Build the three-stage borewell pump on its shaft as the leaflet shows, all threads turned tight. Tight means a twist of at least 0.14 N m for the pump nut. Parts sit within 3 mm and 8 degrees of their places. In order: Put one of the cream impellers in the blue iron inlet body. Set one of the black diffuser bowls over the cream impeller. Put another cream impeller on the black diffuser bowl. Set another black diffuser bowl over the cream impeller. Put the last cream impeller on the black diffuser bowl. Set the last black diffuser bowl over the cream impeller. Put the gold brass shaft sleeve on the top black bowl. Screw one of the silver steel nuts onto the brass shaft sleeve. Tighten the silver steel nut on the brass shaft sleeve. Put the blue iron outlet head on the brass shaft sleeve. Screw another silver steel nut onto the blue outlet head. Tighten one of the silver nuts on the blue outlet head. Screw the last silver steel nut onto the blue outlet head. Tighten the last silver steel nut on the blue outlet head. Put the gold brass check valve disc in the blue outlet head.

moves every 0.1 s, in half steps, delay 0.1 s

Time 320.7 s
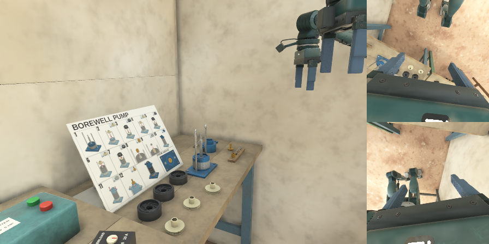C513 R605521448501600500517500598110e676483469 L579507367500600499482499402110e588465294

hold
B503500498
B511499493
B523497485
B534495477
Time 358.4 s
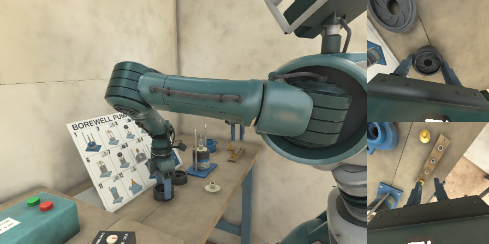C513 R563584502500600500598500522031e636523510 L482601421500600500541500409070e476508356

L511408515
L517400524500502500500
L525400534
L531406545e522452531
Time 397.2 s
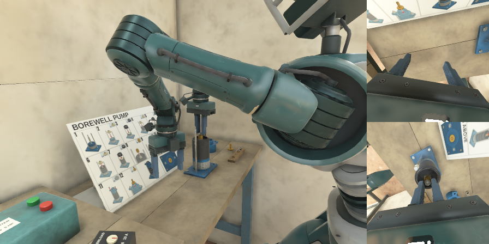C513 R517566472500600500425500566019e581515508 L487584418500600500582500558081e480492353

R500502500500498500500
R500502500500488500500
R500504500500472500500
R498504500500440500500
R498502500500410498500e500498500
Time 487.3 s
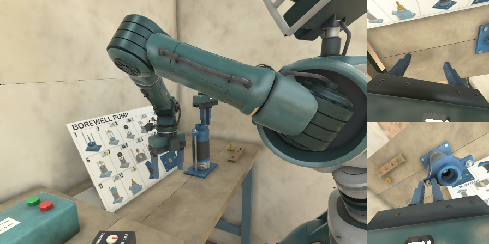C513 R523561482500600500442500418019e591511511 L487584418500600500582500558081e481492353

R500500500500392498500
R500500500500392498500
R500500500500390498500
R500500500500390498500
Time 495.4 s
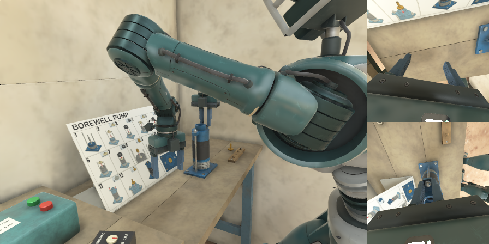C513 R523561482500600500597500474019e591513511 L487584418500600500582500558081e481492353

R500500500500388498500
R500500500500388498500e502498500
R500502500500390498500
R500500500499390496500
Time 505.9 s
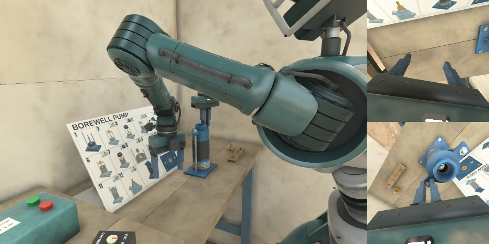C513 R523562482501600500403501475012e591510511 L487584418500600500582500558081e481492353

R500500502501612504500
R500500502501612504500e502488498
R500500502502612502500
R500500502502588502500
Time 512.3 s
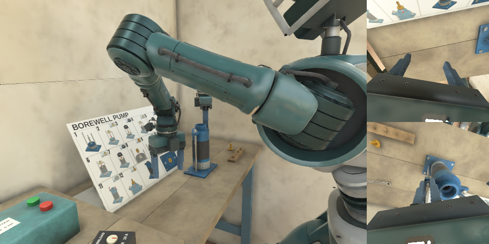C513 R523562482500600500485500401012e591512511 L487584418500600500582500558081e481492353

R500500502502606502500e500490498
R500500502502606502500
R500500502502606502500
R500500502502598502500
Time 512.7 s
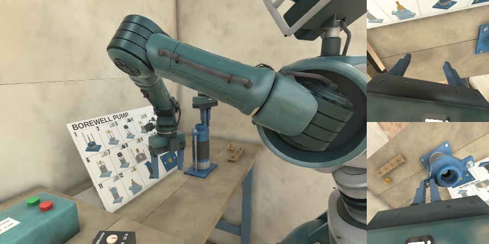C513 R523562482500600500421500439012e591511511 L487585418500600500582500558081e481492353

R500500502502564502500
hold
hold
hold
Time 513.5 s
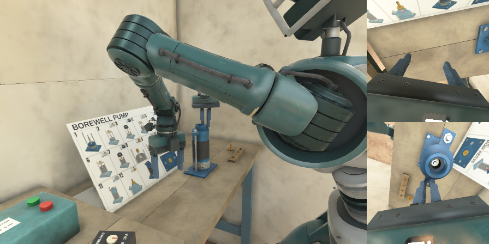C513 R523562482500600500400500499012e591510511 L487584418500600500582500558081e481492353

hold
hold
R500500502500504500510
R500500502500504500507
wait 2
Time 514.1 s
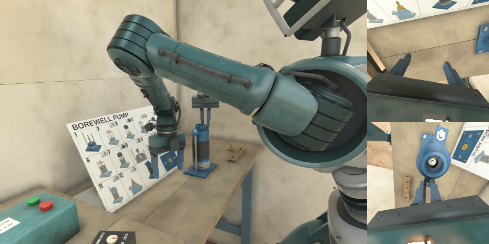C513 R523562482500600500400500507012e591510511 L487584418500600500582500558081e481492353

hold
hold
hold
hold
R500496498500498500500
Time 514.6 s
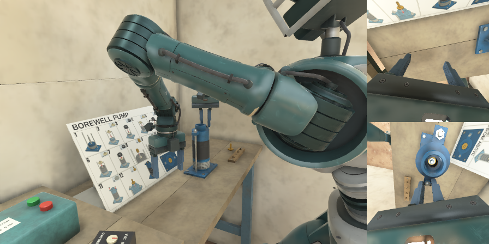C513 R523562482500600500400500509019e591510511 L487584418500600500582500558081e481492353

R499472496500492500500e497480495
R494448489500482500500
R480444461500460500500
R464458431500442498500
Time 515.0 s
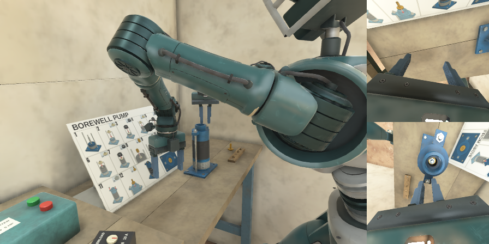C513 R522556481500600500400500502019e590507510 L487584418500600500582500558081e481492353

R453484414500432498500
R455508415500432498500
R468530440500446500500
R482542468500464500500
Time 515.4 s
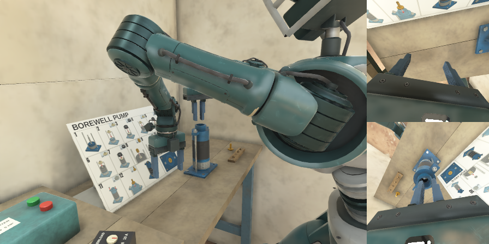C513 R513552466501600500409501458019e576504504 L487584418500600500582500558081e481492353

R492546488500482500500
R498540498
R500526500
R500510500498502502481
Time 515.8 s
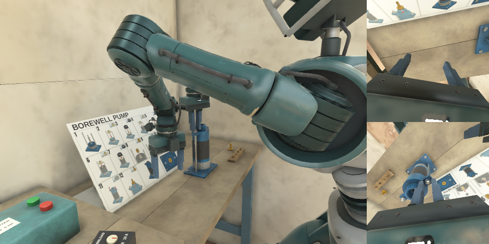C513 R511561462501600501418501443019e572508502 L487584418500600500582500558081e481492353

hold
R500500500500500500500
hold
R502500500500504500500
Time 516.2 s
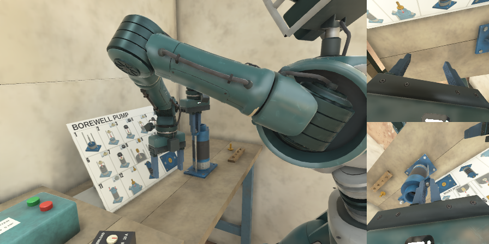C513 R511562461500600500418500443012e572509503 L487584418500600500582500558081e481492353

R502500500500528500500
R502500500500550500500
R502500500500542500500
hold
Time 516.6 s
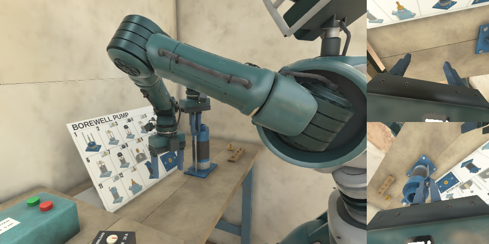C513 R511562461500600500408500461012e572509503 L487584418500600500582500558081e481492353

hold
hold
R500500500500502500510
R500500500500502500507
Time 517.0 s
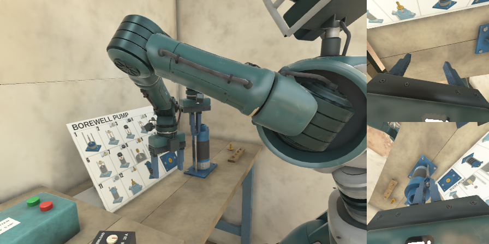C513 R511562461500600500407500464014e572509503 L487584418500600500582500558081e481492353

hold
hold
R502486500
R503460503
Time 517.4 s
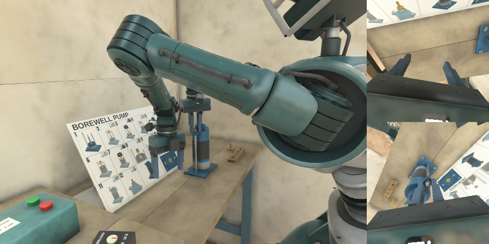C513 R511561462500600500406500465019e572508503 L487584418500600500582500558081e481492353

R516448522
R534458552
R552480574500498498505e571492533
R558500584
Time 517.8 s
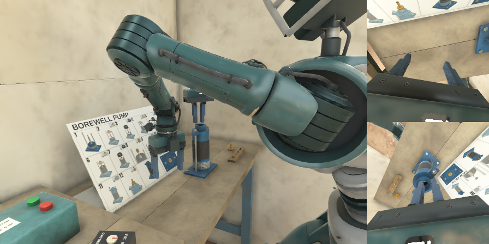C513 R516553468500600500406500465019e577506505 L487584418500600500582500558081e481492353

R560516584500498500500
R557526586500498500500
R558532584
R556536581500498498500
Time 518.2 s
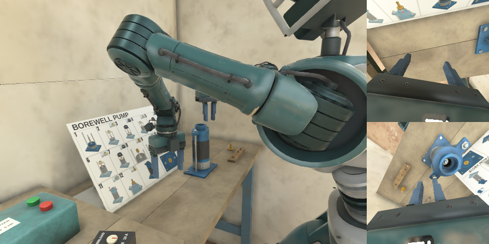C513 R529557486500600500407500464024e595509512 L487584418500600500582500558081e481492353

R556538581
R554542581500498498500
R553546579500498500500
R553548577500498500500
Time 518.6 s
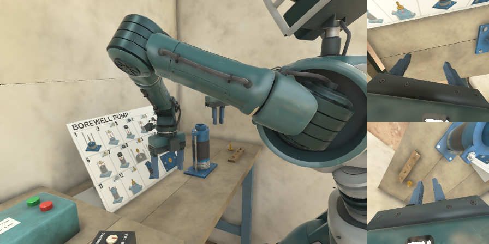C513 R541565503500600500407500462024e612515514 L487584418500600500582500558081e481492353

R551550576500498500500
R550554574
R548562572500498500500
R545568567
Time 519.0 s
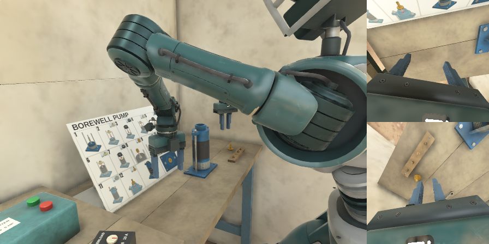C513 R552576518500600500408500461024e625519513 L487584418500600500582500558081e481492353

R537570555500498500500
R527568538500498500500e511508498
R516552522e502504500
R506524509
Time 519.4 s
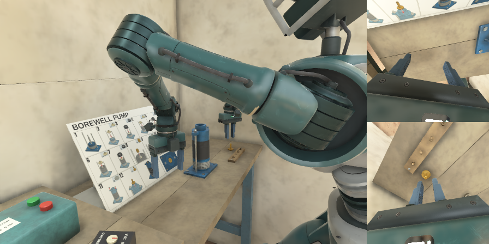C513 R560591528500600500408500460024e631522512 L487584418500600500582500558081e481492353

hold
R498498500
hold
hold
hold
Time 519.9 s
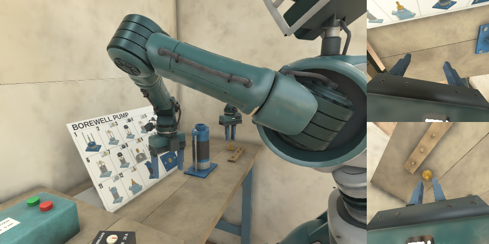C513 R560592529500600500408500460024e631523512 L487584418500600500582500558081e481492353

R498500498
hold
hold
hold
R502516498
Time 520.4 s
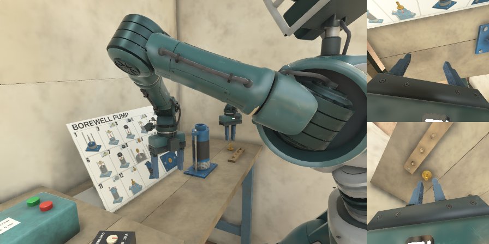C513 R560592529500600500408500460024e631523512 L487584418500600500582500558081e481492353

R506532499
R506536499
R502532500500498500500
R500520500
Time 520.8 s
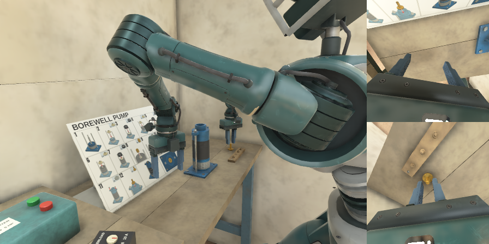C513 R561599528500600500409500459024e630524512 L487584418500600500582500558081e481492353

R500510500
hold
hold
R500500500500500500476
hold
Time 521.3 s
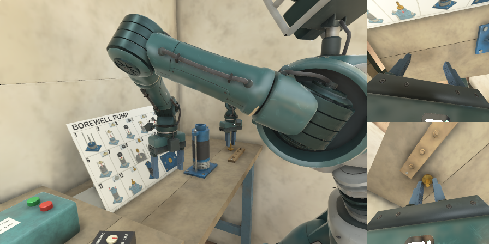C513 R561600528500600500409500459024e630524512 L487584418500600500582500558081e481492353

hold
hold
hold
hold
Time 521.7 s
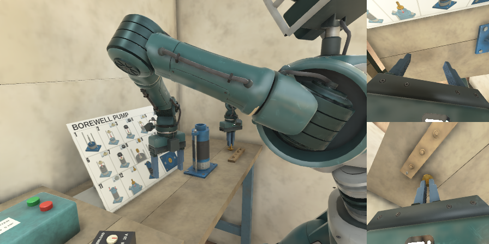C513 R561600528500600500409500459008e630524512 L487584418500600500582500558081e481492353

R500494500
R498472498
R494444491
R481424473
R470414459
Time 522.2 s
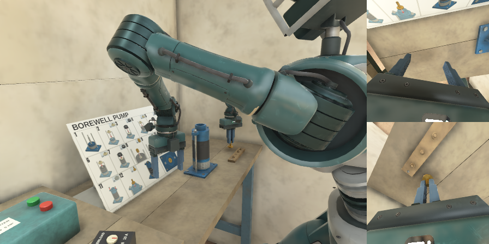C513 R560592527500600500409500459008e631523512 L487584418500600500582500558081e481492353

R461416445500500498500
R456422437e460474506
R453428433
R449430432
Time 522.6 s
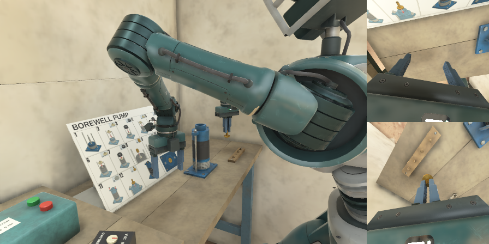C513 R551575515500600500409500459008e623518513 L487585418500600500582500558081e481492353

R447436430500500500500
R448440428
R446442425
R446444425
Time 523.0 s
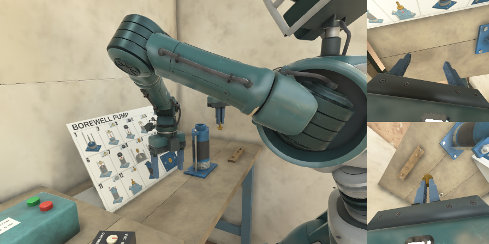C513 R541563503501600500409501459008e614514514 L487584418500600500582500558081e481492353

R445446423
R443450420500500502500e422462481
R441456420
R441464420
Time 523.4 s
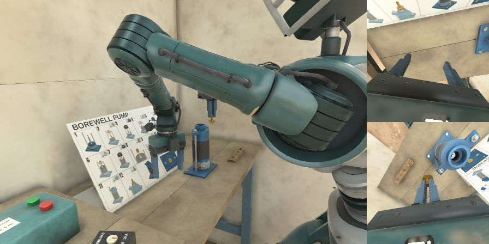C513 R527551485500600500409500459008e593506510 L487584418500600500582500558081e481492353

R449486432500500500500
R462504449
R480510471
R492504490
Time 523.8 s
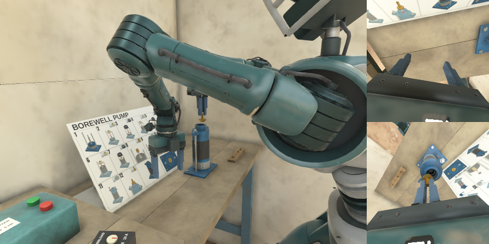C513 R518548473501600500409501459008e583503507 L487584418500600500582500558081e481492353

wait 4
R502500500
hold
R502500500
hold
hold
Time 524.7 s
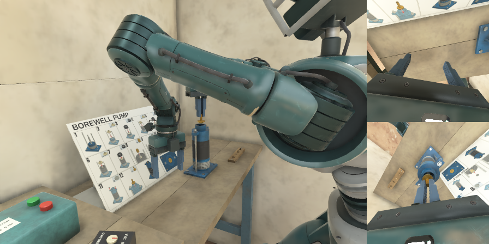C513 R517549472500600500409500459008e582504506 L487584418500600500582500558081e481492353

R498508500
R496516499
R496526499
R498530500
R500530500
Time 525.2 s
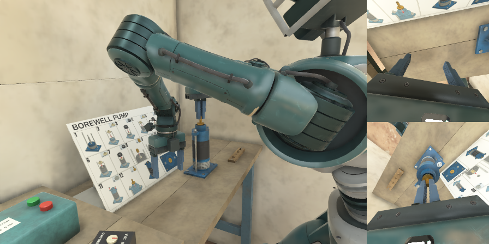C513 R517552472500600500409500459008e581505506 L487584418500600500582500558081e481492353

R500526500
R500516500500500502500
hold
hold
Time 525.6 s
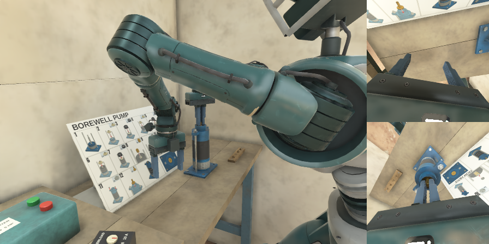C513 R517557472500600500409500459008e581507507 L487584418500600500582500558081e481492353

hold
R500502500500500498510
hold
hold
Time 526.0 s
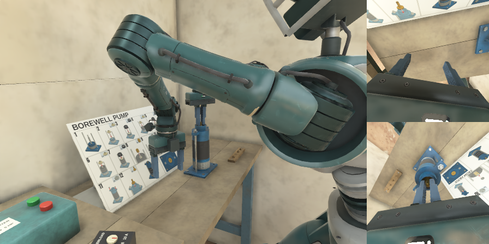C513 R517557472500600500409500459018e581507507 L487584418500600500582500558081e481492353

hold
R502488502
R503462503
R516438512
